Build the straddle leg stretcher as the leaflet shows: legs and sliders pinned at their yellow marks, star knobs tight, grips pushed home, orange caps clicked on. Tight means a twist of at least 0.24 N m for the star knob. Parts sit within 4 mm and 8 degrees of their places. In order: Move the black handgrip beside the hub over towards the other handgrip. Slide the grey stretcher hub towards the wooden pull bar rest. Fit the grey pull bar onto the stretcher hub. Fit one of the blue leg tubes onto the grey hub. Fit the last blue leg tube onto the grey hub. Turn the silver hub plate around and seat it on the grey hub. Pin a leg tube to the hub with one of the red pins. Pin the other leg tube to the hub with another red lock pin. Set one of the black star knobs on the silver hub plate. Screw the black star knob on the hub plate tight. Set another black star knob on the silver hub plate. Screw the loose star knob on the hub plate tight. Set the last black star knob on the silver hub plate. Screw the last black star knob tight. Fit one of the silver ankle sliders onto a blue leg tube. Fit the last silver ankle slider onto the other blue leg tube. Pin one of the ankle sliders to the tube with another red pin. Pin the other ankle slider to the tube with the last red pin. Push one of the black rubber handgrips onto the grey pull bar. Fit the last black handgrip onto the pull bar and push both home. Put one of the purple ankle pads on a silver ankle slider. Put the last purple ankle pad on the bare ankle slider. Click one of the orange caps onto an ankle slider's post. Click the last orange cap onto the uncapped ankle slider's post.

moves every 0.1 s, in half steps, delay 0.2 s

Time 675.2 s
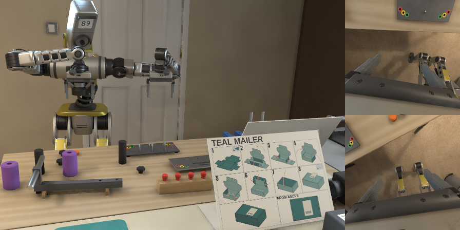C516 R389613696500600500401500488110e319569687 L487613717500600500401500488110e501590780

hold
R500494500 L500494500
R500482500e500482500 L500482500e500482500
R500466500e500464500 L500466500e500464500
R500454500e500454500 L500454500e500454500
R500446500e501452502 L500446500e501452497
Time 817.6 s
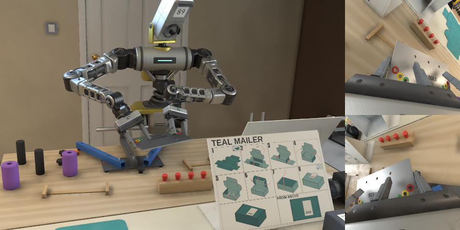C516 R473635610558572462423533445059e387588678 L512636641520573434426467441059e568603700

R449482514500512496500 L442480478495518502500
R431504514498516495500 L427500474494520501500
R427520514498518495500 L420514475494522501500e455496483
R430526515498518495500 L420522475494524501500
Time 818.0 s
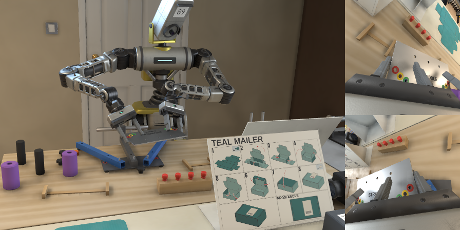C516 R460632611554571455418533453059e379584685 L502633637514571431420467450060e563602697

R434534515498516495500 L424530473494524501500
R439542515498516495500 L427538476495522502500
R456548515499514494500 L443544480496520502500
R478550514499510494500 L460544485496516502500
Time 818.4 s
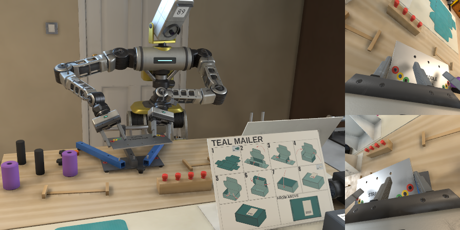C516 R445639612548569447413533463059e372583693 L490640632505570428414467462060e556602696

R498538510500506496500 L474534492497510503500
R508524507 L481520498497506503500e494504501
L487506500
R516502506 L488498499
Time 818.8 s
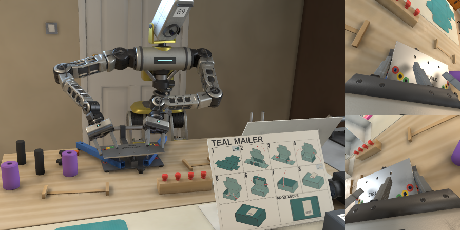C516 R438649613544568442410534471059e370584697 L485649630500569427411467469059e551605696

hold
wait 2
R516498506498496496500 L488496499495502502500
R517502508496496495500 L488500499495504502500
R517504508496498495500 L489502501495504502500
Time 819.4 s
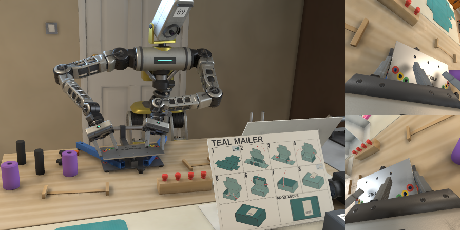C516 R438649614544569442410533471059e370584697 L485650630500569427411467469059e551605696

R517504508498498495500 L489502501
R516502506 L489502501
R516502506 L488502499
R516506506 L488504499
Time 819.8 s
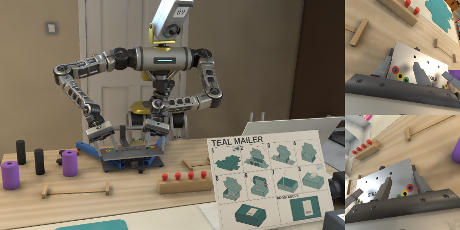C516 R438651614544567440410533471059e370585697 L485651630500567426410467471059e551606697

R516510506 L488506499
R516512506 L488508499
R515510504 L487506500
R515506504 L487504500
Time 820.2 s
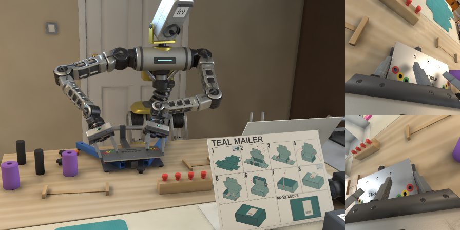C516 R438653614544567440410533471059e371587697 L485654630500567426410467471059e551608698

R516504506 L488500499
L488498499
hold
hold
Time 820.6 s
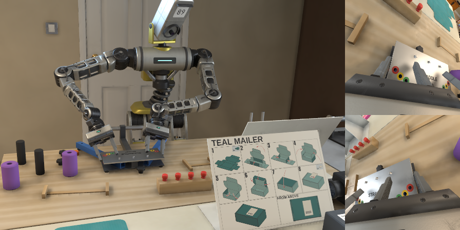C516 R438655614544567440410533471059e371587697 L485655630500567426410467471059e551608698

hold
R516498506500496496516 L488494499497502503516
R516496506 L488492499
hold
R501498502500500500500
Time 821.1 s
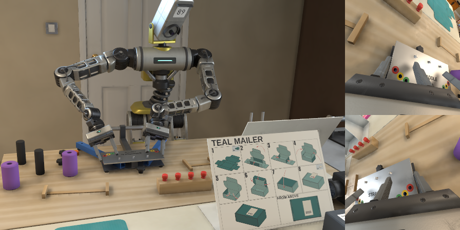C516 R440654614546566441411534469076e371588696 L484655630499566425410466472075e550608698

R501498502500500500516 L500498500500500500517
R501496502 L501496502
R500492500 L500490500
R500486500 L500486500
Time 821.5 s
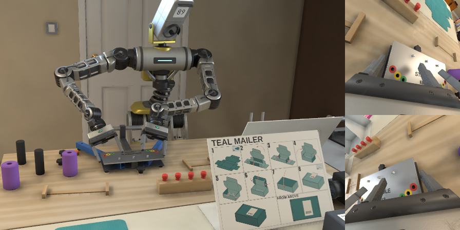C516 R440654615546566441411535469091e371587697 L483655630498566425410466472092e550608698

R500474500 L500476500
R497460499 L500462500e508480490
R500450500 L500450500e508474488
R500450500 L500448500e506476489
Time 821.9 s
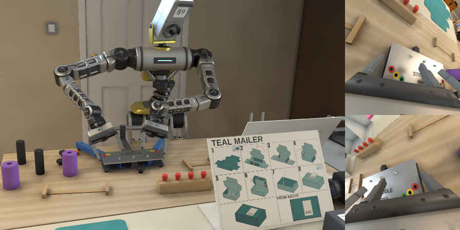C516 R440650615546566441411535469092e370585697 L483650630498566425410466472092e551606697

R500456500 L500456500
R500470500 L500470500
R500484500 L500484500
L500494500
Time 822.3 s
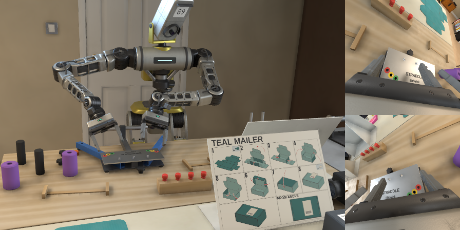C516 R440641615546566441411535469092e369581698 L483641630498566425410466472092e552602695

hold
hold
R500500500
R501492502499498503500 L508500498502500499500
R504480505498498505500 L522496501504500498500
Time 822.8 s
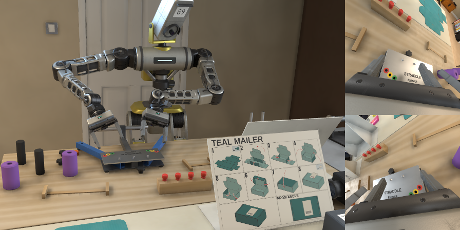C516 R440638615546566441411535469092e368581699 L483639630498566425410466472092e552602695

R509458511496496511500 L548490500506496495500
R515434519495492518500 L580486501509494491500e554480504
R520414524493488523500 L601482500513494490483e570474508
R521402528495486527500 L615480500515492489500e574472512
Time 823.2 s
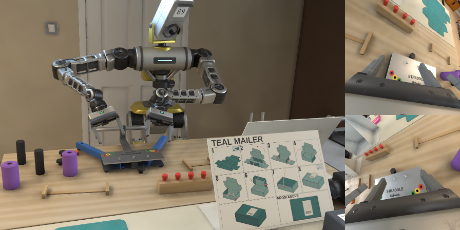C516 R442630617543568441410527465092e368578700 L493637630503569428410471468092e559599695

R521402528495486527500 L619480501517490488480e574470517
R521408526494486525500 L619478501516490486500e568468519
R519424522496488520500 L619478501514492487489e565468523
R513448514498492514500 L617478501514492487500
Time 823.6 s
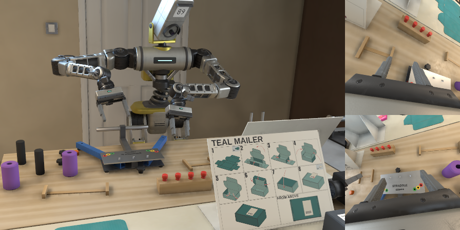C516 R446609623536572441411507455092e368574698 L519632631513576437410483460056e575593699

R508472507499496507500 L615478502514492487500
R503490501499498503500 L608478501514492487500
L590482501513492490500
L562488500507494492500
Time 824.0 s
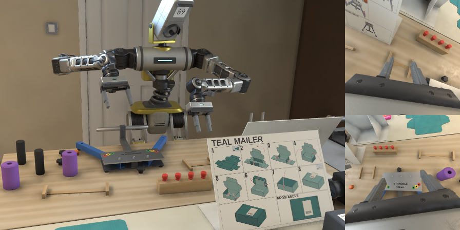C516 R448602625533574441413501452092e369574695 L541628631522580445411493455045e585589704

L533494500
L513498500501498497500
hold
hold
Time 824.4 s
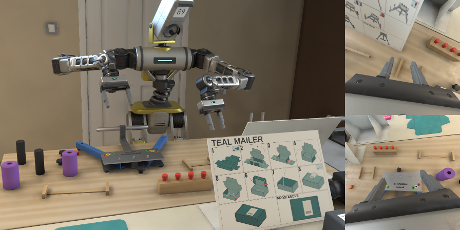C516 R448602625533574441413500451092e369574695 L553626632528582450413500451045e591586707

hold
B500500496
B501500485
B503500470
R498500501 L497500499 B505500455
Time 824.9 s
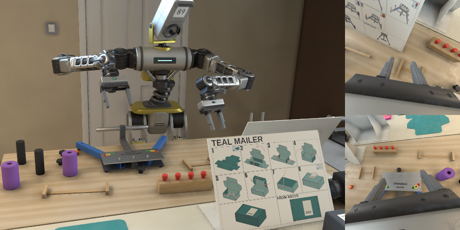C516 R447602626532574441412500452092e368574697 L551626631528582450412500452045e590586705

R496500502 B506500443
L497500499 B506500435
L497500499500502500500 B507499430
Le502492499 B507499429
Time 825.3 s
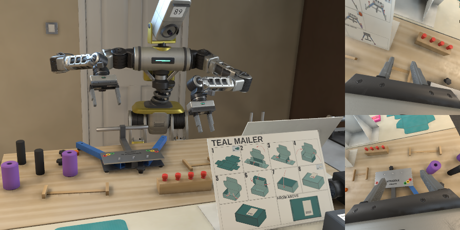C516 R428602631523574437406500465092e360573715 L533626620520582446406500465045e580586686

B507499432
B506500440
B505500450
B503500463
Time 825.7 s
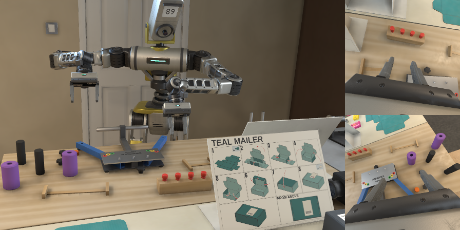C516 R403602642510574433401500485092e354573738 L503626610508582443401501486045e563585665

R502500499 L503500501 B502500479
hold
R503500497 L504500500500498500500
hold
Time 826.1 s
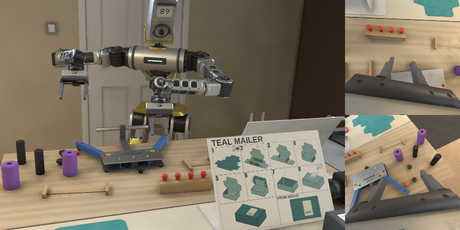C516 R392602649504574433400500495092e353573746 L489626608503582442400501496045e557585659

hold
hold
hold
hold
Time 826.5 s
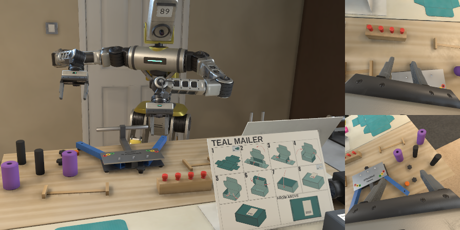C516 R393602648504574433400500495092e353574746 L490626608504582442400501494045e557585659

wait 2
L511502491
L528504479
L552506461
L572508445
L585510435
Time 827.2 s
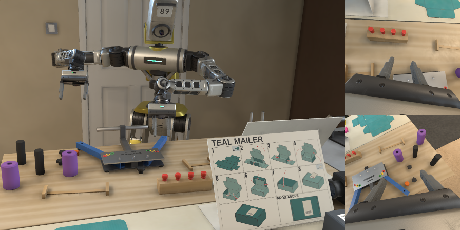C516 R393602648504574433400500495092e353574746 L494626605504582442400501495045e559585660

L591510430500502500500e546492519
L592508427e538488516
L590508428
L586510432
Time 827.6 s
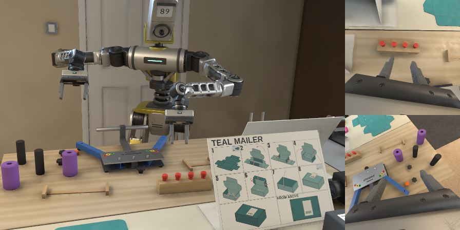C516 R393602648504574433400500495092e353573746 L515629589503582443400501495045e570583664

L580510439
L561506455
L538502472
L516500486
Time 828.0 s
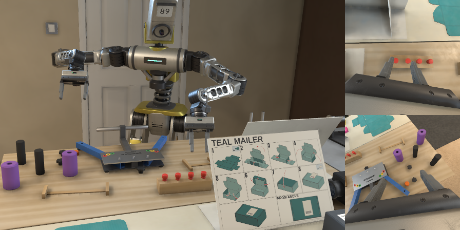C516 R393602648504574433400500495092e353573746 L531631577503582443400501495045e573583666

hold
hold
hold
L500508500500502500500
L500520500
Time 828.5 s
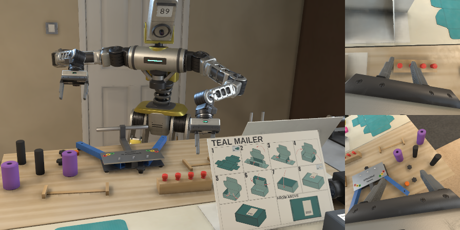C516 R393602648504574433400500495092e353573746 L534631575503582442400501495045e573583666

L503536497
L503550497
L503558497501500502500
L502562499e491518500
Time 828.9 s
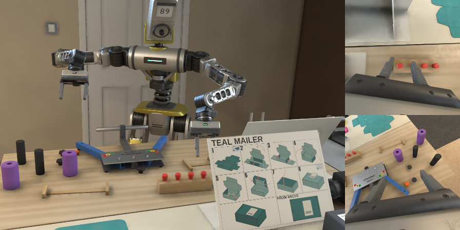C516 R393602649504574433400500495092e353573746 L534636574503582442400501496045e572586666

L500560500
L500554500
L500540500
L500524500
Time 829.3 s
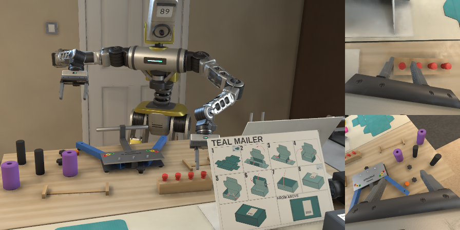C516 R393602648504574433400500495092e353574746 L534649574502582443400500496045e569590666

L500510500
hold
hold
L500500500500500500460
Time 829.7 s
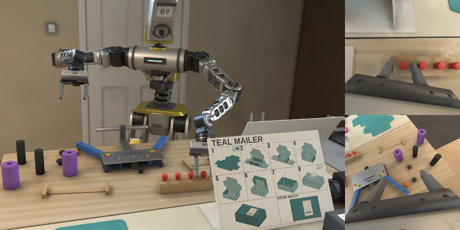C516 R393602648504574433400500495092e353574746 L534654574502582443400500496045e568592666

L500500500500500500460
L500500500500500500463
hold
hold
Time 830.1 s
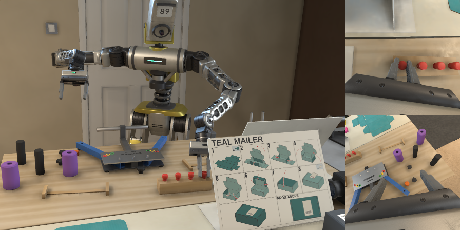C516 R393602648504574433400500495092e353574746 L534654574502582443400500496020e568592666

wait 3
L501490502
L501476502
L502456499
L497440499500502500500
L478426510502508499500
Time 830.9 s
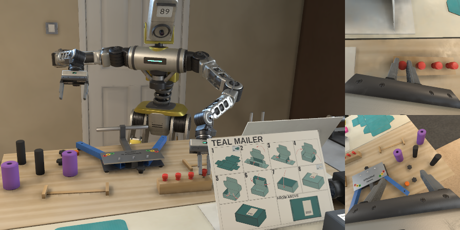C516 R393602648504574433400500495092e353574746 L535650574502582443400500496020e569591666

L457420522504514498500
L426436536504520498500e498470490
L399456548504522500500
L385474557504524500500
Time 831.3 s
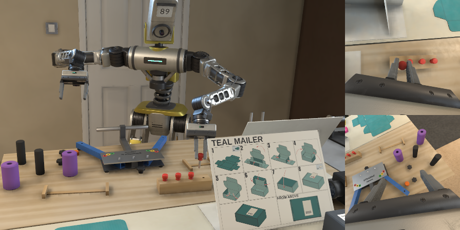C516 R393602648504574433400500495092e353574746 L528635577498583444400500503020e572586666

L383482558504526498500
L384490559502526499500
L384494559503526501500e457500482
L383500558503524501500e450500481
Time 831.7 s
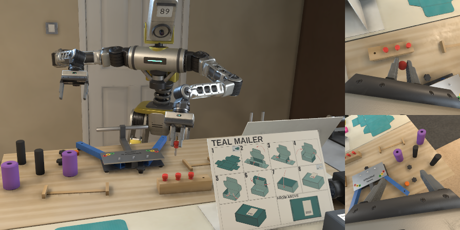C516 R393602648504574433400500495092e353574746 L500629590488584447403501524020e565584662

L383500558501524502500e443502482
L382504560500526500500
L382504558498526501500
L383508558499526503500
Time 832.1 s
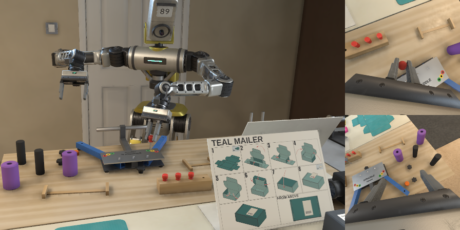C516 R393601648504574433400500495092e353573746 L475629603478584451409500542020e553584658

L384510559499526503500e427508494
L386516559496526502500e424508497
L389520555495524502500e425512504
L407534547497520503500
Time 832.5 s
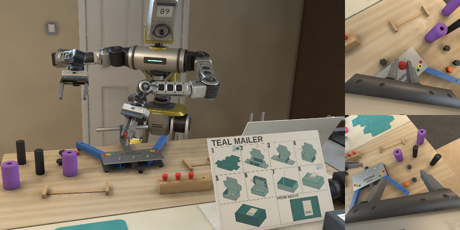C516 R393602649504574433400500495092e353574746 L449631615468583455419500559020e537586656

L433544535497516503500
L464542518
L489528505
L500514500
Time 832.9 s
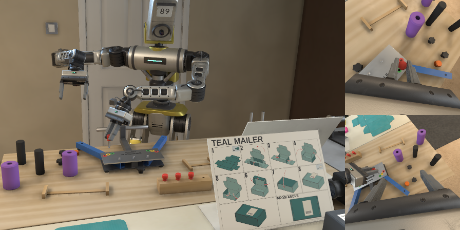C516 R393602648504574433400500495092e353574746 L434640623462582458426500568020e526591659

hold
hold
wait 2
L503504503
L507508506498502501500
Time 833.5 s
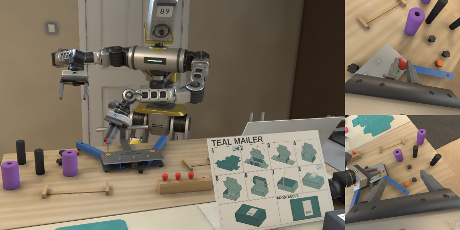C516 R393602648504574433400500495092e353574746 L434641623461582458426500567020e526592659

L505510502
L501510497498500501500
L499510494
L497510493
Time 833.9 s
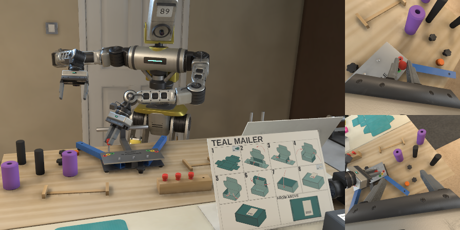C516 R393602648504574433400500495092e353574746 L435643623461581457427501568020e527593659

L497510497
L498510501
hold
hold
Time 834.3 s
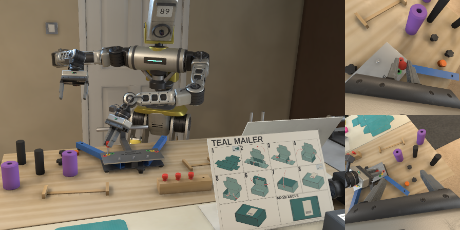C516 R393602648504574433400500495092e353574746 L434645622461581456427501568020e526594660

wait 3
L500510500
L500520500
L501526502
L501526502
